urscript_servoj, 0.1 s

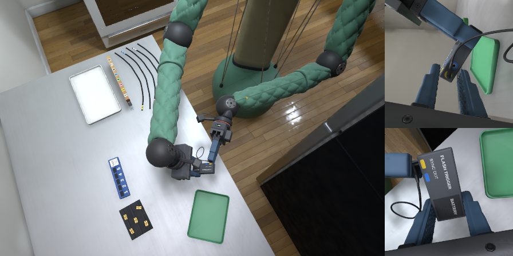R joints 46 18 -21 63 60 -99 99, 953 -218 86, -7 53 -85, 99 13 0, 35. L joints 34 3 -55 81 -50 -49 -24, 912 -173 111, 99 -10 -6, -4 20 -98, 25. Torso joints 883. Camera 1159 -193 1002, -36 -8 -93, -21 98 0
servoj([0.7977, 0.3089, -0.3726, 1.0979, 1.0529, -1.7286, 1.7208]) # right
rq_move(174) # right
servoj([0.5853, 0.0572, -0.9649, 1.4128, -0.8758, -0.8631, -0.4201]) # left
rq_move(198) # left
set_torso([0.883])

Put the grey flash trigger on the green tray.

rq_move(197) # right
servoj([0.5803, 0.0600, -0.9657, 1.4226, -0.8761, -0.8673, -0.4234]) # left
